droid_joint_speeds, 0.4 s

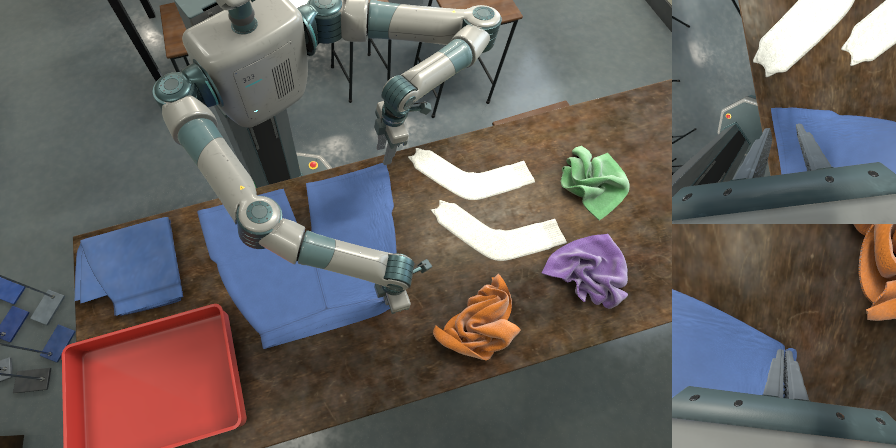R joints 90 6 -102 48 -83 81 -29, 777 -61 16, 0 0 -100, 94 -34 0, 3. L joints 91 49 -84 135 -83 90 -22, 431 188 113, -3 -9 -100, 95 -31 0, 45. Torso joints 720. Base. Camera 961 -321 1238, -35 21 -91, 58 81 -4

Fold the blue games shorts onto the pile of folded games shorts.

[0.01, 0.00, 0.00, 0.00, 0.00, 0.01, 0.00, 0.98, 0.14, -0.08, -0.12, -0.01, 0.01, 0.05, 0.02, 0.65, -0.008, 0.000, 0.000, 0.000]
